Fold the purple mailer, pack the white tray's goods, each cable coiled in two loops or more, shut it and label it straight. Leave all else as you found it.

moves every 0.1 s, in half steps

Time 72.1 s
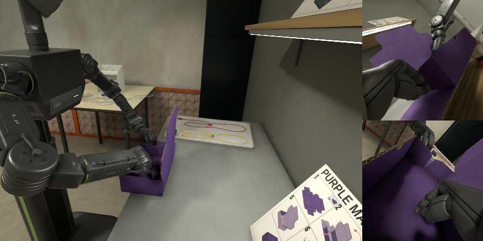C524 R471643422503599510529489595000t511541602i517537604m504541604r490542602l477544592e417576346 L462638472538574445457567560000t509458603i519462602m502454608r490458602l477456592e392589560

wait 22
Lm500504498
hold
hold
hold
hold
hold
L504496504500496504500
L517476535496482520500
L527456566491464535500
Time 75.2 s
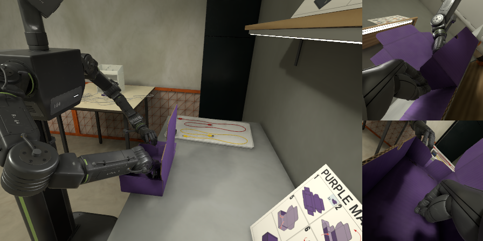C524 R471643422503599510529489595000t511541602i517537604m504541604r490542602l477544592e417576346 L463637473538575445454566559000t509458603i519462602m501454607r490458602l477456592e392589561

L513458573477454540500
L483474561461450533500
L455496543448446522500
L435512531439444513500
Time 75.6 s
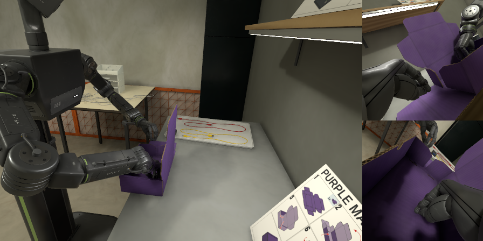C524 R471643422503599510529489595000t511541602i517537604m504540604r490542602l477544592e417576345 L462631483537572442429563533000t509458603i519462602m501454607r490458602l477456592e377590561

L424522526435442509500
L420526522433442507500
L425530516431442505500
L433538509429444505500
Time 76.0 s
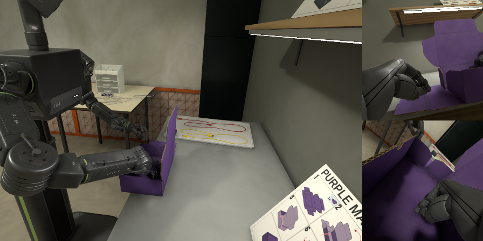C524 R471643422503599510529489595000t511541602i517537604m504541604r490542602l477544592e417576346 L451634487554551433423562486000t509458603i519462602m501454607r490458602l477456592e352598546

L454554499428448501500
L473570488426454498500
L490582479424456494500
L504582476428460495500
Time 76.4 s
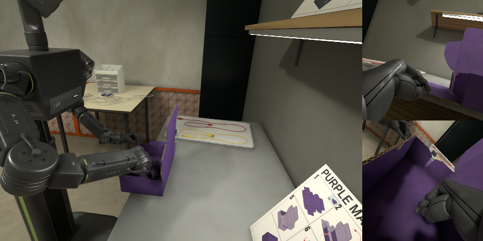C524 R471643422503599510529489595000t511541602i517537604m504541604r490542602l477544592e417576346 L446643486572524435433548443000t509458603i519462602m501454607r490458602l477456592e345605530

L526562476446472496500m501504499
L548538480468482498500
L565518483484492499500i500498501m501504498
L571504485t502503501
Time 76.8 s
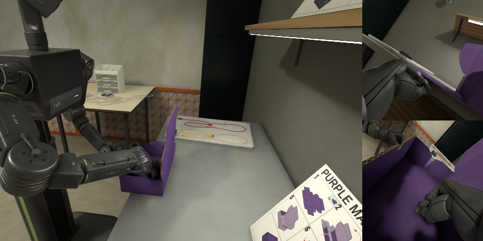C524 R471643422503599510529489595000t511541602i517537604m504541604r490542602l477544592e417576346 L452650483580507441442534425000t509459603i518462603m502455608r490458602l477456592e353612518

L555480490500500502500m501503498
L534454497506504502500
L518432503522518506500t502502500
L513422509538534507500
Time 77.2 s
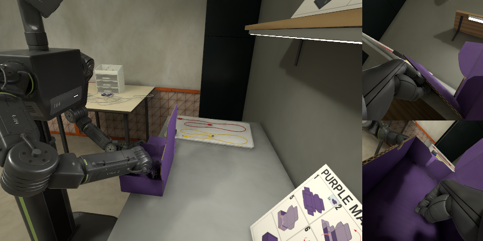C524 R471643422503599510529489595000t511541602i517537604m504541604r490542602l477544592e417576346 L459645482579509439440535428000t509459602i518462603m502455607r490458602l477456592e355613518

L517424507550550508500i501498501
L522434502556560508500
L522444496558566504500
L523450490558568500500
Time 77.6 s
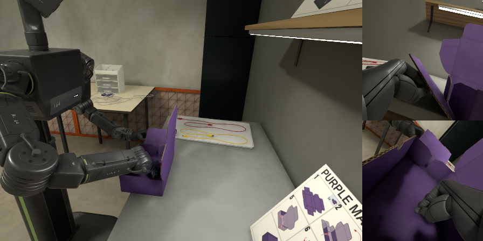C524 R471643422503599510529489595000t511541602i517537604m504541604r490542602l477544592e417576346 L461635482557531424422548460000t509460602i518463602m502455607r490458602l477456592e358606538

L523454488557568494500t501502501
L523458484557570490500
L521460482555570486500m501504498
L521462482555570484500
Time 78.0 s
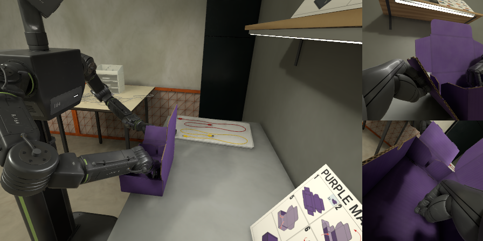C524 R471643422503599510529489595000t511541602i517537604m504541604r490542602l477544592e417576345 L464628479529553421418557508000t509460602i518463602m502455607r490458602l477456592e381592560

L521466484552570480500
L523468484548570476500e646384529
L521470482544570473500i501497501e624404507
L520472475542572471500m500503498
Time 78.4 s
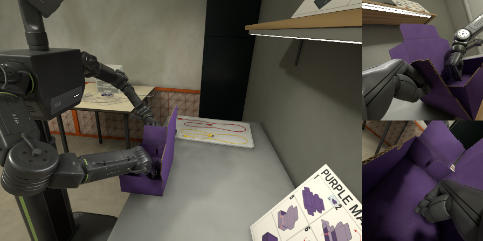C524 R471643422503599510529489595000t511541602i517537604m504541604r490542602l477544592e417576345 L466623475509571430438559552000t509460602i518463602m503455607r490458602l477456592e405573566

L516476469539574467500
L513478465535576463500
L509480461529576460500
L507482460525572460500
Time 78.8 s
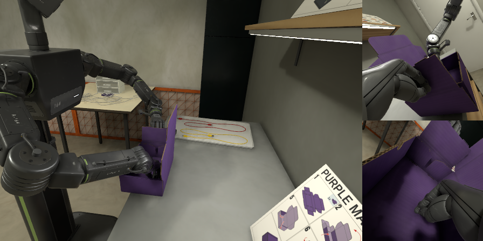C524 R471643422503599510529489595000t511541602i517537604m504541604r490542602l477544592e417576346 L468620470498582443477555581000t509460602i519462602m502455607r490458602l477456592e420566562

L504488470518554469500i501498501
hold
hold
Li501498501
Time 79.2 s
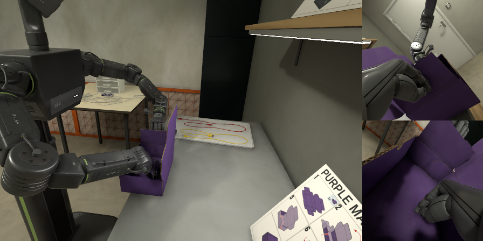C524 R471643422503599510529489595000t511541602i517537604m504541604r490542602l477544592e417576345 L468619467498587451504550587000t509460602i519462603m502455607r490458602l477456592e426564558

L500498498m500503499
Lt501502500
hold
Lm501502499
L499502492502502500500t501503501m500501499r500499500l500499500
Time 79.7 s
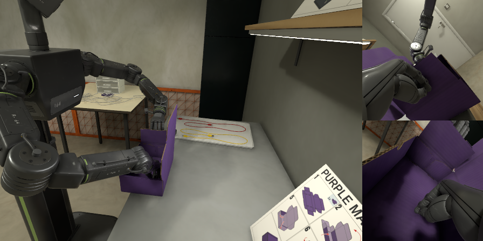C524 R471643422503599510529489595000t511541602i517537604m504541604r490542602l477544592e417576345 L469619467497587451504549587000t510461602i519462603m502456607r490458602l477456592e426564558

L496508480504506500500t500509502i501492502m500494501r500494500l499495500
L494514469506506500500t500516502i501485502m500489501r500491500l499490500
L494522467506506500500t501517502i500485501m500491500r500488500l500488500
L494528471506504500500i499490500m501489500r500492500
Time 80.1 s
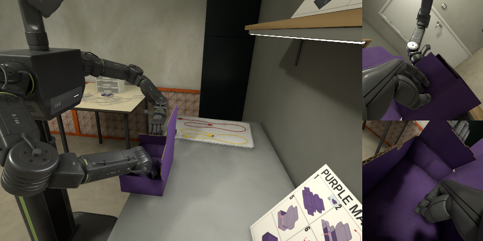C524 R471643422503599510529489595000t511541602i517537604m504540604r490542602l477544592e417576345 L468621464496588453507547588014t510476604i520449604m502451605r490447602l476445592e429565556

L495532482i499494501m501489500r500495500l501495500
L497530488t501501500i499495501m501490499
Li498496501m501492500
L500514496t501499500i499497501
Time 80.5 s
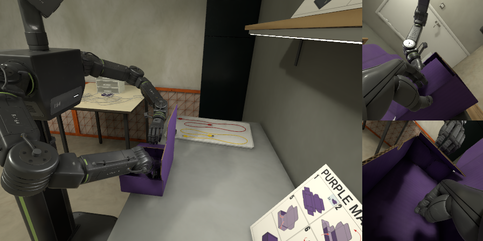C524 R471643422503599510529489595000t511541602i517537604m504541604r490542602l477544592e417576346 L467624462495589454507546588024t511479604i518444604m504440605r490444602l477442592e430567554

Li498498502m500502501
Lm499504501
Lt501499500i498499501
hold
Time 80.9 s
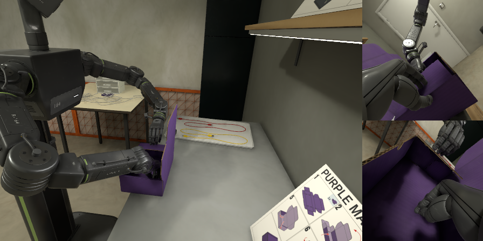C524 R471643422503599510529489595000t511541602i517537604m504541604r490542602l477544592e417576346 L467625462495589454507546588022t512478604i516443606m503442606r490444602l477442592e430567554

Lm500502499
L500510498504498498500i500501500m500503500
L500522496508500499500
L500532494516500499500i500501499
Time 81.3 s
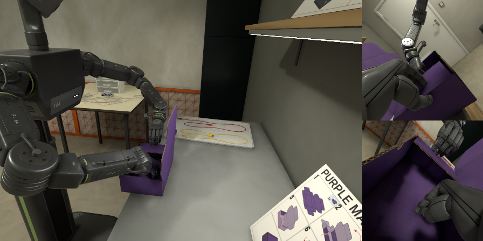C524 R471643422503599510529489595000t511541602i517537604m504541604r490542602l477544592e417576346 L467626462496590456508544589021t512477604i516443606m503443606r490444602l477442592e431567553

L500538494522502500500i501501499m500503499
L500540496522506498500
L502542496520510498500
L502546498516512499500t501497500i501502500m500502500r500504500l500504500
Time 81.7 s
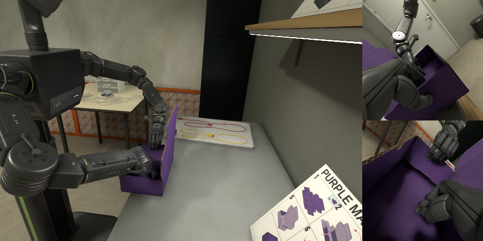C524 R471643422503599510529489595000t511541602i517537604m504541604r490542602l477544592e417576346 L467632461496594466511534593022t512477604i517443605m503443605r490444602l477442592e434566550

L504548500512514499500t501493499i500506499r500501500l500505500
L504548500510514499500t501492498m500503499r500502499
L502546500512514499500t501491498i500507498m500504499r500503499l500503500
L500538500512512499500t500491498i500508498l500501500
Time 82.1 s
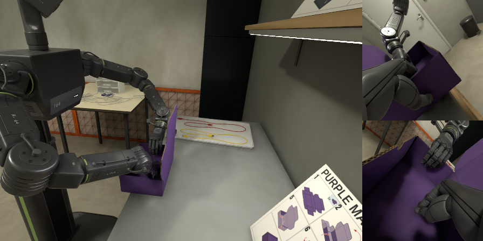C524 R471643422503599510529489595000t511541602i517537604m504541604r490542602l477544592e417576346 L468638461494596472519529594020t513475604i517443606m503443605r489444602l477446592e437568546

L500528502t500490498i500510498m501505499r500502499l500502499
L502520506t500489497i500511497
L501514510t501487496
L501512510502500500500t501486496r501501500l500501500
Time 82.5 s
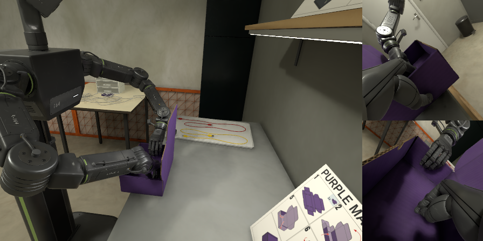C524 R471643422503599511529489595000t511541602i517538604m504541604r490542602l477544592e417576346 L468638461494596474521527594020t513475604i518441606m504442605r489443602l477446592e438568545

L501510512t501485495i499513497m500507498
L499508510
L499504510t501485495i500515497m500508498r500503499
Rt504518490i499490495m500494498 L499502508t501484495i500516496
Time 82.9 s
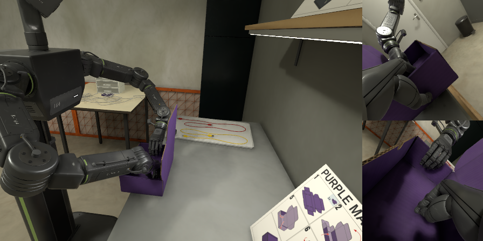C524 R471643422503599511529489595000t511541602i517538604m504541604r490542602l477544592e417576346 L468638462494596474522527594019t513473603i518441606m503442606r490443602l477445592e438567545

Rt502510495i500495498m499497500 L501500508
Rt501501499i501501500m499500501 L499498508t501482494i499517495m500509497
Rt501502499i501500500m500499501 L499496508t502481493i499518495m501510497l501503500
Rt503514493i499493497m500496499 Lt502480492
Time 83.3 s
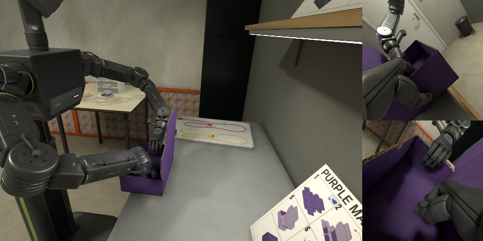C524 R471643422503599511529489595000t511540602i519538604m503540603r490542602l477544592e417576345 L468638462494596474521526594018t513473604i517442606m503442606r489443602l477445592e438567546

Rt505525485i498487493m501493497 Lt502479491
Lt502477490i500518494m500510496r500503499l500503499
Rt505522486i496489494
Rt505519488i498488493 Lt503476489i500520493m500511496
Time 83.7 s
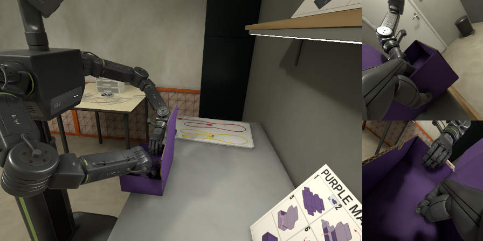C524 R471643423503599511529489595000t511546599i517536603m503539603r490542602l477544592e417576345 L468638462494597475521526594018t513473604i517442606m503443606r489443602l477446592e438567546

Ri499488493 Lt503475488r500503499
Lt503474487i500520493
hold
L502496504t503473486i499521492r501504499
Rt504512494i499492497m501496499 L500492504
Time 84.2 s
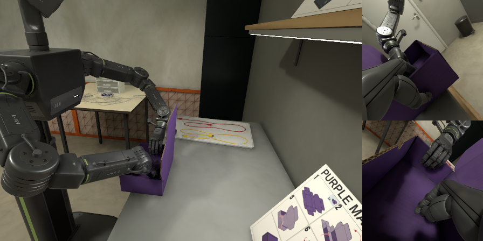C524 R471643423503599511529489595000t511547599i517536603m503539603r490542602l477544592e417576346 L468638462494597475521526594017t513472603i518442606m503443606r489444602l477446592e438567546

Rt502504499i500497498m501498500
Rt501495503i501502499m501500501
Rt500491505i501505500m500501502 L502492504
Ri501504500 Lt503472487i500521493m501511496
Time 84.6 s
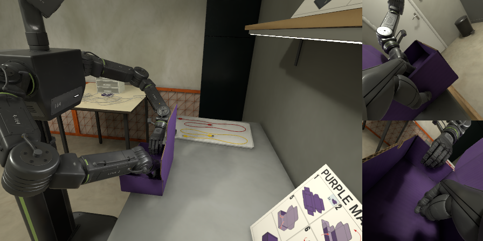C524 R471643423503599510529489595000t512546601i518537602m503540602r490542602l477544592e417576346 L468638463494597475521526594013t513471603i517444605m503445605r490445601l477447592e438566546

Rt499492504i502504502
Rt500496501i501500501m500500502
Rt502508494i499493498m500497500 Lt503473486i498519493m500509496r500502500l500502500
Rt503518486i498488495m501494498
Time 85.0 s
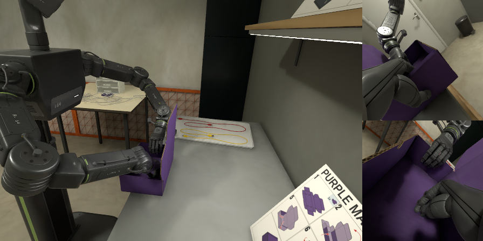C524 R471643423503599510529489595000t512546601i519536602m503538602r490542602l477544592e417576345 L468637463494597475521526594005t514467603i518449605m504450604r490448601l477448591e438566546

Rt503518487i497491496
Ri498492496 Lt503475487i500517493m500508497r500501500
Rt504513491i499491495 L498492498
L498490498
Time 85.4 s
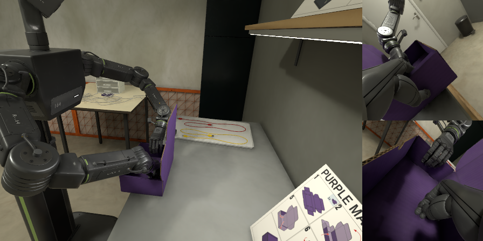C524 R471643423503599510529489595000t511551597i517534601m504534601r490542602l477544592e417576346 L468637463494597475521526594004t513467603i519450605m503450604r490449601l477449591e438566546

Rt505513491i499491496 L498490500
hold
Rt503506497i500495498m500501501
Rt501499502i501500499m499504502
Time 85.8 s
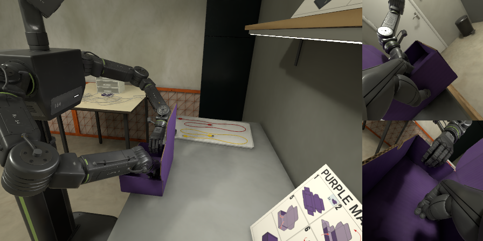C524 R471643423503599510529490595000t511551598i517534602m504534601r490542602l477544592e417576345 L468637463494597475521526594004t513467603i519450605m503451604r490449601l477449591e438566546

Rt500491506i502504500m499506503 L500494500
Rt500487507i503506501m499508504
hold
Rt500493503i501503501m499505503 L498498496504502498500
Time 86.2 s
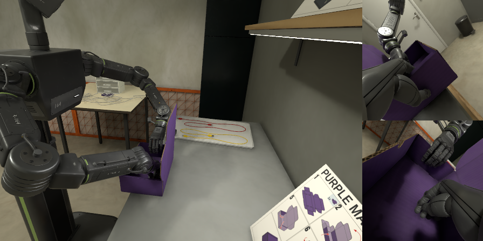C524 R472643422503599510528489595000t511550600i518536600m504536601r490541601l477544592e417576345 L468637463494597475521526594004t514467603i519450605m503451604r490449601l477449591e438566546

Rt500493503 L498504494510504497500
Rt501499500i500499501m499503503 L498508494
Rt502500499i499498501 L498512494
Rt502498500i499500502m500503503 L498514494
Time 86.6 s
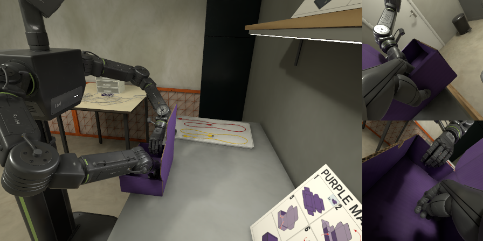C524 R471643422503599510528489595000t511551600i518535601m504535601r490541602l477544592e417576345 L468638463495598479523522595003t514467603i519450605m503451604r490449601l477449591e439565545

Rt504513490i499492497m500499500 L498514496
Rt504511492i499493497 L498510496
R501516492t504510493i499494498m500500501 L501506492i497517493m501508496r500501500l500501500
R516516475t506513491i500492497m500500501 L514504477
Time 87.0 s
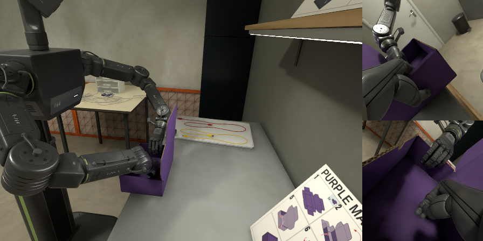C524 R471643423503599510529490595000t510551598i517533601m504534601r490541602l477544592e417576346 L468638463495598479523521595003t514467603i518450605m503451604r490449601l477450591e439565545

R532516454t506514490i499492496m500499500 L529504456
R543516439t504509495i500495497m500501501 L543504441
R549516434500498500500t503502501i501499499m500504502 L549504434
R551516432t502496505i502503500m499505503 L551504432500498500500
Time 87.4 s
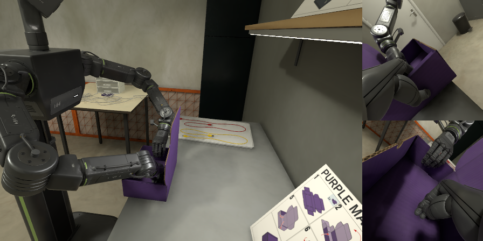C524 R477643415503599510528490595000t511551598i517533601m504534601r490541602l477544592e417576346 L473638456495598479523521595003t514467603i515451605m503451604r490450601l477450591e444567537

R551516432t500488506i502507501m499507503 L553504432
R551516432t499487505i502507502m499507504 L553504432
R551514432t500486505i501507503 L551504432
R551514432t502507497i500496499m499502502 L551504432
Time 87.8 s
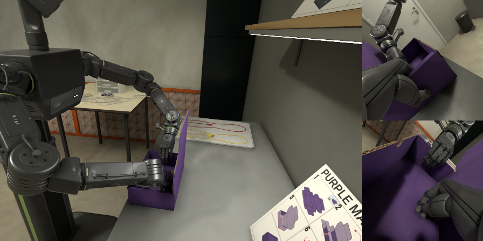C524 R485643405503599510528490596000t512550600i518536600m504535601r490541601l477544592e418577347 L482638446494598479523521595003t513467603i515451605m503451604r490450601l477450592e449569526

R549514436500498500500t504517488i499490496m500499500 L549504434
R534514452t501496501i499501502m499504503 L536504451500498500500
R518514469t503509493i498495498m500500501
Rt505511492i499492496m500499500
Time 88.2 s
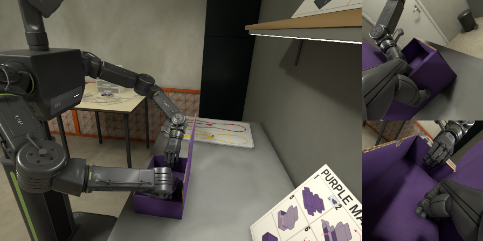C524 R492643398503599510527489596000t511553598i517534600m504535600r490540601l477544592e420578350 L488638438494598479522521595003t513467603i515451605m503451604r490450601l477450592e451570516

Rt505510493i499492497
Rt505509493i499493498m500500501 Lt502475487i501516493m501509496r500502500l499501500
Rt505506496i499495499m500501502
Rt504506496i500496498m500501501
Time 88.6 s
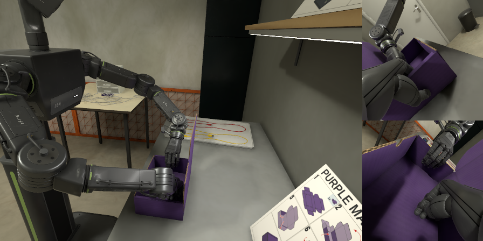C524 R492643397503599510527490596000t511553597i517533601m504534601r490542602l477544592e421578350 L488638437494598479522522595003t513467603i515451605m504451604r490450601l476450592e451570515

R496516498t503500499i501500500m500503501 Ll500502500
Rt501494502i501503502m499505502
Rt500488505i502506503m499507503
Rt499486507i502509503m499508504 Lt501486494i502510497m500505498
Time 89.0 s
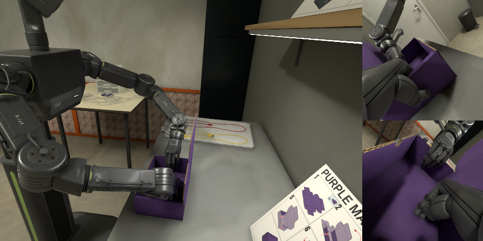C524 R492643397503599510527490596000t511551597i517533602m504534600r490542602l477544592e421577350 L488638437495598479522521595003t513467603i515451605m504451604r490450601l476450592e451570516

Rt500487506 Lt500499500i500501500m500501500r500501500l500500499
Ri502509503m498508505 L500504498500498500500t500501500i499499500m500499500r500499500l500499500
Rt499487505i503509503m498508504 Lt500501500i499498500m500498500r500498500l500497500
Rm498509504 Li499498500m500497500r500497500l500497500
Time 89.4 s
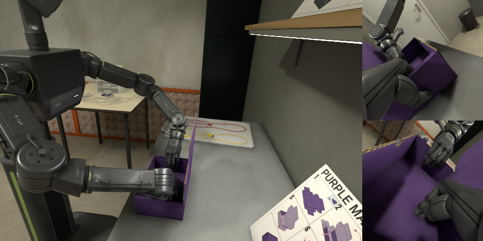C524 R492643396503599510527490596000t511549598i517534602m504533600r490542602l477544592e420577350 L488638437495598479522521595008t513470603i515449605m504450604r490450601l476449592e451570516

Rt499487504i503510503 Lt500501500i500498500r500497500l500497500
Rt499486504i503511504m497510504 L500502500t500501499m500499500
Rt498486505i504511503
Rt498486506i504511503
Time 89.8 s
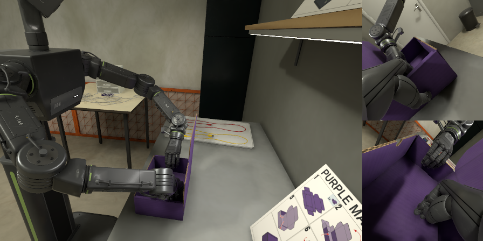C524 R492643396503599510527490596000t511549596i517533602m504533598r490542602l477544592e420577350 L488639437495598479521521595011t513471603i515447605m504448604r490447601l476446592e451570516

Rt498486507i504511502
Rt497486508i505511502m496511505 L500486500
L500456500t500501501l500499500
R494514498500500502500i505511503 L500426498t499502501i501499500m500499500l500497500
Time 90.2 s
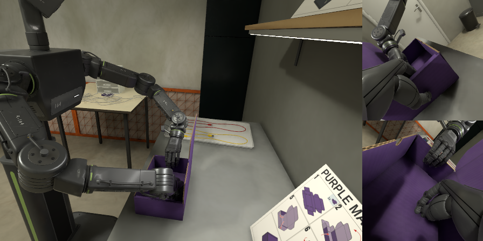C524 R492643397504599510527490596000t512549599i518535600m503537599r490541601l477544592e420578350 L488635437495598479521521595012t513472603i515447605m504448604r490447601l476446592e451569516

R494514498t496486506 L498404498t499503502r500499501
L502410502i502499500m500499501
Ri504508503 L508436507500496500500t500502501i502499500
Rt497498500i502502502m499503502 L515468511500492500500m500499500
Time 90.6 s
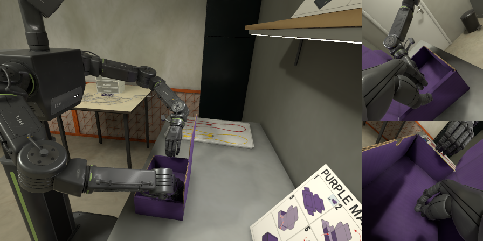C524 R492643397504599510527489596000t512548600i520538600m503538600r490541601l477544592e420578350 L489622438495598479521521596016t512475605i517446605m504446605r490446602l476444592e453561521

Rt500509493i500495499m499499500 L521494516500488500500
Rt502516488i498491497m500497500 L521510516500488500500
Rt502514490i498493498 L515520511
Rt502509495i499493498m500497500 L508526503
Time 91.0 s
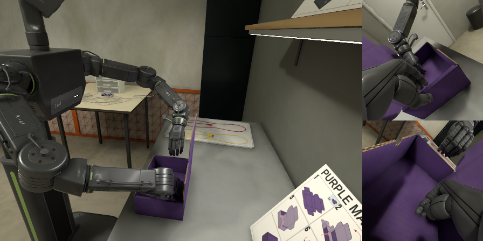C524 R492643397503599510527490596000t509555594i516534600m503538601r490540601l477544592e421578350 L492624440497598479515521597016t513475605i517446605m504446605r490446602l476444592e452561522

Rt504508496i501492497m501496500 L502526498
Rt505508495 L500524498
Rt505509495 L500522500
Rt504507497i501493497 L500526500m499500501
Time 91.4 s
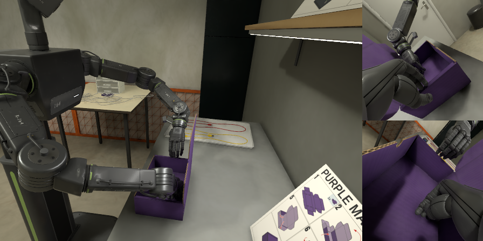C524 R492643397503599510527490596000t510555595i516534601m503538602r490541602l477544592e421578350 L492625439497598478515522596016t513475605i517446605m504446604r490446602l476444592e452562521

Rt503500502i502498498m500499500 L500530502m499499502
Rt502493506i503502500m500501501r500501500 L500530502
Rt500485509i503506502m500503503 Lm499499503
Rt499485507i502506502 Lm499499504
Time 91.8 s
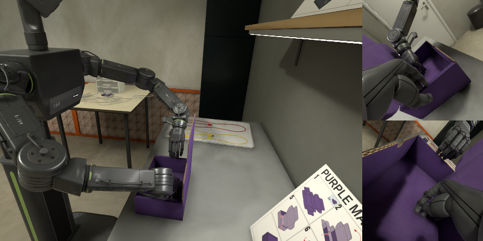C524 R492643397504599510527489596000t512550600i519536601m503538601r490542602l477544592e421578351 L492626439497597477515523596016t513475605i517446605m503446603r490446602l476444592e452563521

Li501499501
Rt498487504i502506502m500504503
Rt498489504i502504501 Lm499498505
Rt497490504 L500524502
Rt498494503i501501501m500503502 L500514502
Rt500506497i499495499m500500501 L500508502m499497506
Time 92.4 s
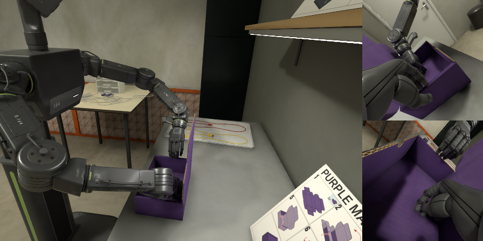C524 R492643397504599510527489596000t513550601i520538601m504538601r490542602l477544592e421578351 L492625439497597477515523596016t513475605i518446605m503447604r490446602l476444592e452563521

Rt502516489i498490497m500496500
Rt501508494i498495499m500498501
Rt503513490i498491497m500497500 Lm500496503
Rt505512491i499490496m501498500 Li499500500
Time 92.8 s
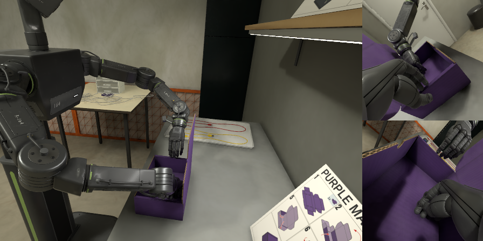C524 R492643398503599510527490596000t511554597i518534600m503535601r490541601l477544592e421578351 L492625440497597478515522596016t513475605i518445606m503447607r490446602l476444592e452562521

Rt503507496i499495499m500500501 Lm500496502
Rt504504498
Rt504506496i500494498m500500501
Rt504501499i501498499m500503502 Lm500496502
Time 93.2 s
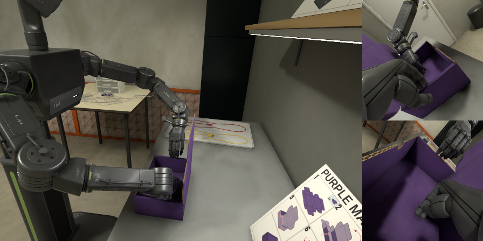C524 R492643397503599510527490596000t510554597i516533601m504534601r490542602l477544592e421578350 L492625440497597478515522596016t513475605i517445606m503446606r490446602l476444592e452562521

Rt503496502i502501501m499505503
Rt502492503i502503502m499506503 Lm500496502
Rt500485505i501507503m499507503 Lm500496502
R496496498t500483506i502509504m498508504 L490490497502494502500m500496502
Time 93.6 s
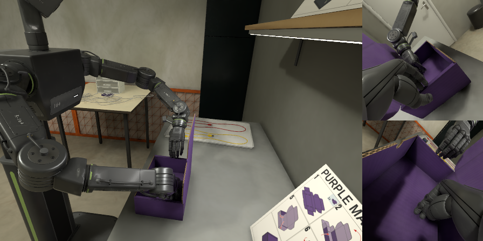C524 R492643397503599510527490596000t512552596i518535603m504533600r490542602l477544592e421577350 L492625440497598478515522596017t513475605i517445606m504446606r490446602l476444592e452562521

R496460498t499486506i502507503m498508504e500476480 L476456494500482502500m500496501
R498432500i502506502m498509504e496460470 L457434491498466500500
R496410500t499486508i502504501 L433424487494452500500m500502499
R492408501t498486508i502505501 L413432483490444499500m500503499
